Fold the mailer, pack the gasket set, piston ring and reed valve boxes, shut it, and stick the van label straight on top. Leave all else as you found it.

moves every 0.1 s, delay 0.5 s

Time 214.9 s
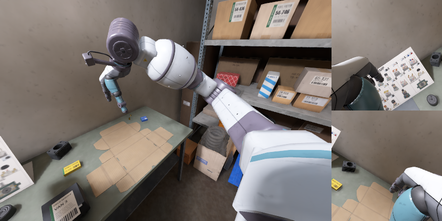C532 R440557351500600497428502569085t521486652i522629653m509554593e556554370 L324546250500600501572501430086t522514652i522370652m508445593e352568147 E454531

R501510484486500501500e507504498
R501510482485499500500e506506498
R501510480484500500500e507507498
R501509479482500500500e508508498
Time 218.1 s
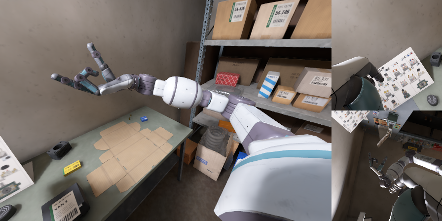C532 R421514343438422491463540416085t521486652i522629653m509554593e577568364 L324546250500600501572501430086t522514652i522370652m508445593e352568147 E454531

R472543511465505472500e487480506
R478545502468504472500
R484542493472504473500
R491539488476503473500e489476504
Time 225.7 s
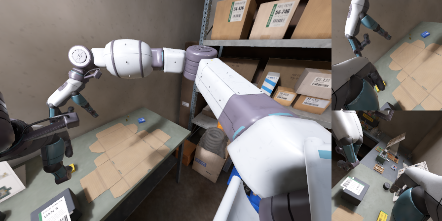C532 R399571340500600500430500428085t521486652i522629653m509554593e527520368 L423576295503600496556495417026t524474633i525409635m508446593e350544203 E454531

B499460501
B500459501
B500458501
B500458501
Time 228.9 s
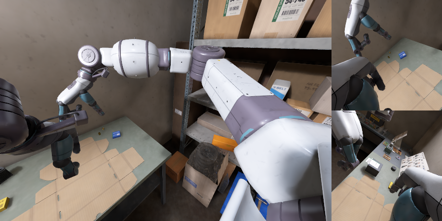C532 R414571350500600500422500437085t521486652i522629653m509554593e544520363 L432576303502600496545495411026t524474633i525409635m508446593e348544220 E461532

hold
hold
hold
hold
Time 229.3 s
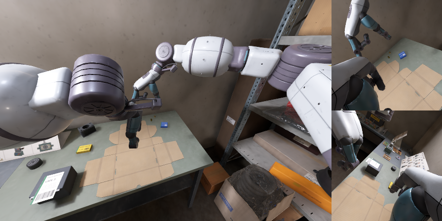C533 R486571373500600500401500484085t521486652i522629653m509554593e605519320 L479575323500600495496495400026t524474633i525409635m508446593e365543292 E490533

hold
hold
hold
R500503500 L500504500
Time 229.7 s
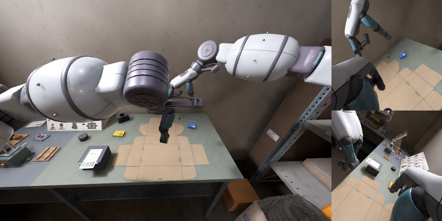C533 R510571372500600500400500500085t521486652i522629653m509554593e619519301 L495575324499600495480495402026t524474633i525409635m508446593e377543312 E500533

R500520500 L501521500
R501540500 L501541500
R502552500e504521502 L501555500e497532497
R502552501e503519502 L502556501e497531496
R502551500e502519502 L502555500e498531495
R502552499e501523503 L502554499e498533494
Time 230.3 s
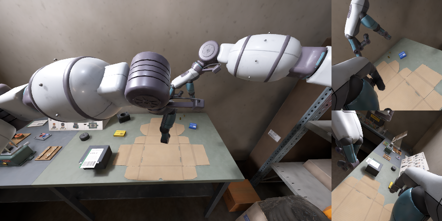C533 R510573372500600500400500500085t521486652i522629653m509554593e620520301 L495578324499600496479495402026t524474633i525409635m508446593e378545312 E500533

R502551499e500523503 L501554499e498533493
R501552499501499500500e499523503 L501555500e499532493
R501552500e499524503 L501555500e499531492
R501551500e498524503 L502555500e500530492
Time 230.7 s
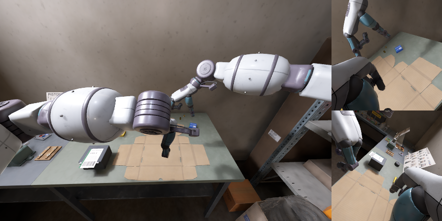C533 R511594372500600499400500500085t521486652i522629653m509554593e621529301 L496600324499600495479495402026t524474633i525409635m508446593e377557310 E500533

R502551500e497524503 L502554500e501530491
R502548499e497523503 L501551499e501528491
R502531499e498515502 L501533499
R501512500 L500513499
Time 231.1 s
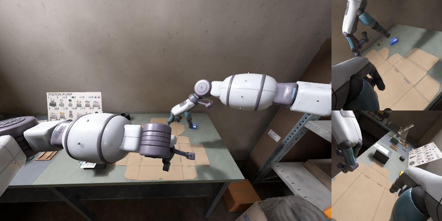C533 R512615372500600500400500499085t521486652i522629653m509554593e620538303 L497622324498600495480495402027t524474633i525409635m508446593e376570308 E500533

R500500500 L500500501
hold
L500500500
hold
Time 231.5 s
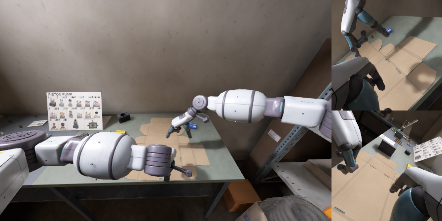C533 R512633371500600500400500499085t521486652i522629653m509554593e619547304 L497641323498600495479495402027t524474633i525409635m508446593e377581304 E500533

hold
R500500501 L499500500
hold
hold
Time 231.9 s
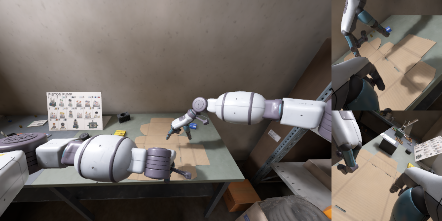C533 R512633371500600500400500499085t521486652i522629653m509554593e619547304 L497641324499600495479495402027t524474633i525409635m508446593e376581305 E500533

hold
hold
hold
hold
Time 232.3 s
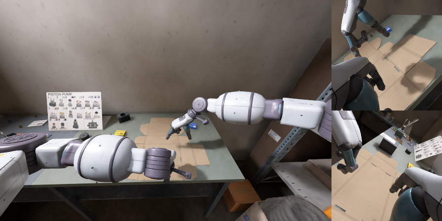C533 R512633372500600500400500499085t521486652i522629653m509554593e619547304 L497641324499600495479495402027t524474633i525409635m508446593e376581304 E500533

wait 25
R499503499
R497517497
R495533494
R495541494e493518504
R495537496e493515504
R497528498
R499522497
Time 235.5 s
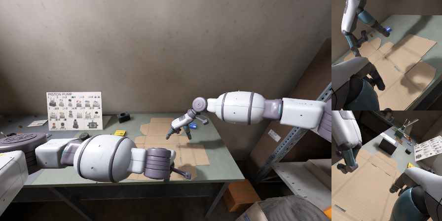C533 R512633371500600500400500499085t521486652i522629653m509554593e619548304 L497641324499600495479495402027t524474633i525409635m508446593e376581304 E500533

R500510500
R500504500
hold
hold
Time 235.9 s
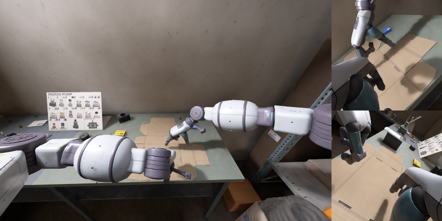C533 R510648370500600500400500499085t521486652i522629653m509554593e616555306 L497641324499600495479495402027t524474633i525409635m508446593e376581304 E500533

hold
R500504500 L507499515
R500504502 L513498527
R503504510t500502501i500501500 L512498524
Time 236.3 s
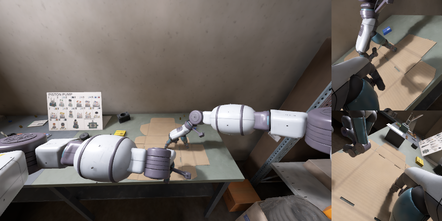C533 R510652370500600500400500499086t521486652i522629653m509554593e616557306 L497641324499600495479495402027t524474633i525409635m508446593e376581305 E500533

R507504518
R509504524e492505505
R509504523t497501500i499499500e492505505
R507504516t496501500
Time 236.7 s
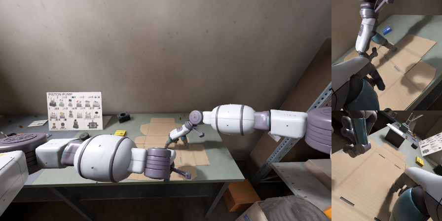C533 R510652370500600501400500499086t521485651i522629653m509554593e616557306 L499641327499600495480495402027t524474633i525409635m508446593e379581307 E500533

R505504508
Ri498500500
Rt497501500
hold
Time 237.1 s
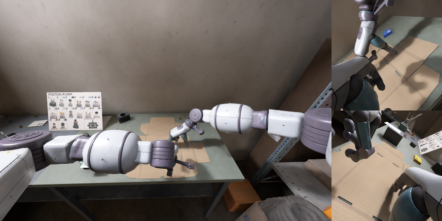C533 R512652376500600500400500499085t524486652i523630653m509554593e613558308 L501640331499600495480495402027t524474633i525409635m508446593e380581307 E500533

R501505501 L503500502499501500500
Ri499498500 L509501503e508497506
R503506502500501500500t497501500 L511501503500502500500
R506506503500502500500t498501500 L507501502
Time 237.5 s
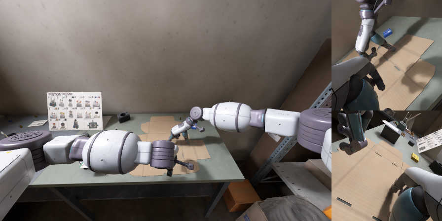C533 R513652379500600500400500499085t522486652i522630653m509554593e613558308 L501640331499600495479495402027t524474633i525409635m508446593e380581307 E500533

R508505504500503500500i499497501
R509505504499503501500i499496501
R510506503499503501500
R511506503500503501500i500494502
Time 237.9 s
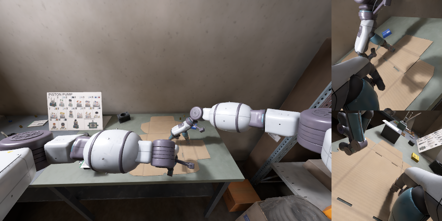C533 R513652379500600500400500499086t521486652i521631652m509554593e613559308 L503640332499600495478495403027t524474633i525409635m508446593e382580309 E500533

R509506503500503501500t500498500i500494502
R506506502t501497499i500491502
Rt502497499i500490502
R503506500t503497499i500490503
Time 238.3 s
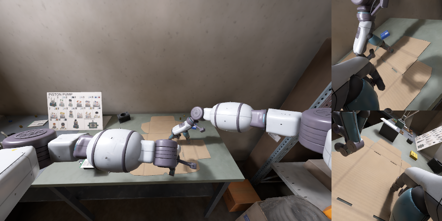C533 R515652380500600500400500503084t520488652i521631652m509554593e615558307 L504640332499600495477495403027t524474633i525409635m508446593e382580309 E500533

Ri500489503
Rt504498500i501488504
Ri501488503
Ri501488503
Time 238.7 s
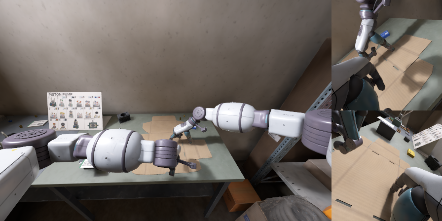C533 R517652381500600500400500506083t519487652i521628653m509554593e616559306 L504640332499600495477495403027t524474633i525409635m508446593e382580309 E500533

Rt504499500 L501501501
Ri501489502
hold
hold
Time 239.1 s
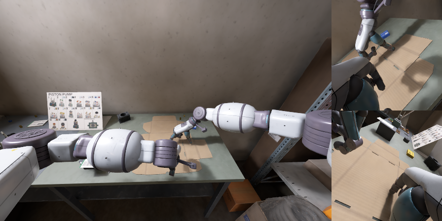C533 R517652381499600500400499506083t520486652i521625654m509554593e616559306 L504640332499600495477495403027t524474633i525409635m508446593e382580309 E500533

Rt504501500
hold
Ri501490502
Li505508504
Rt503502501 Li505509502
Li505514494
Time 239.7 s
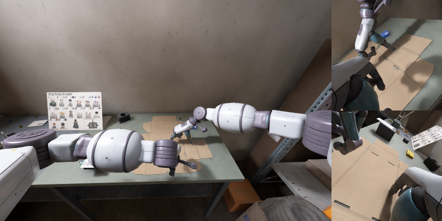C533 R517651381498600500400498506083t521485651i522622655m509554593e616559306 L504641332499600495477495403027t524474633i525409635m508446593e383580309 E500533

Rt503503501 Li503514493
Rt503503501 Li502514492
Rt503503501 Li500512492
Li499512491
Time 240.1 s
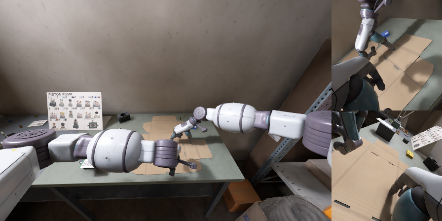C533 R517651381498600500400498506083t522484651i522622654m509554593e616559306 L504641332499600495477495403025t524474633i528413637m508446593e382580309 E500533

Rt503504501 Li499511490
Rt503505501 Li499510490
Li499509489
Rt503506501 Li499508489
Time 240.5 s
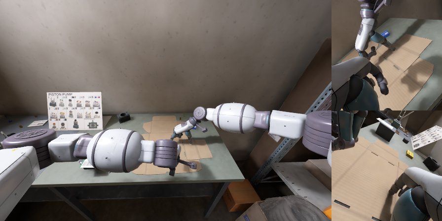C533 R517651381498600500400498506083t522485651i522622654m509554593e616559306 L504641332499600495477495403016t524474633i532430629m508446593e382580309 E500533

Li499507489
Li499506488
Li499505488
Rt501503501 L501505501500499500500i499504488
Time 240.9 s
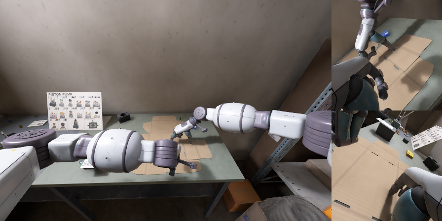C533 R517651381498600500400498506082t522486651i522622654m509554593e616559306 L504641332499600495477495403009t524474633i531444616m508446593e382580309 E500533

L503519500500497500500i500503489
L505532499500495500500i500500492
Rt500503501 L505534499500496500500i501499494e509519497
L503529500500498500500i500497495e507513498
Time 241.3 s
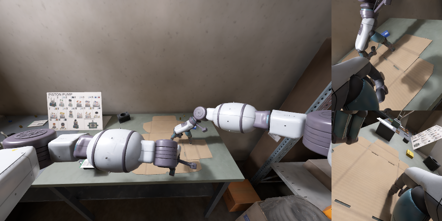C533 R517651381499600500400499506079t523489652i522622655m509554593e616559306 L504641332499600495477495403005t524475633i529453602m508446593e382580309 E500533

Ri502491502 L501522501500499500500i500497496
L500518499i500497496
Rt500503500 Li501497496
L501503501i501497496
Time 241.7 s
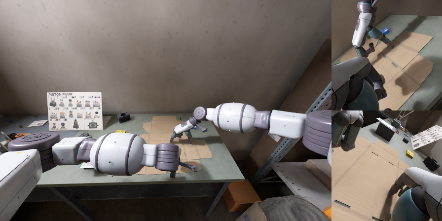C533 R517651381498600500400498506079t523488652i522621655m509554593e616559306 L505649331499600495482495402004t524475633i529455589m508446593e385587308 E500533

Rt499503500 Li501497497
Li500498499
L500502501
L500502503
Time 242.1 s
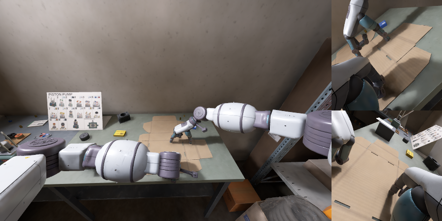C533 R517651381498600500400498506079t523488652i522621655m509554593e616559306 L506657331499600495483495402006t524475632i529452583m508446593e386590307 E500533

R502509499 L499502507
R502510500i501490502 L499502512
Rt499503501 L499502513
L499502512
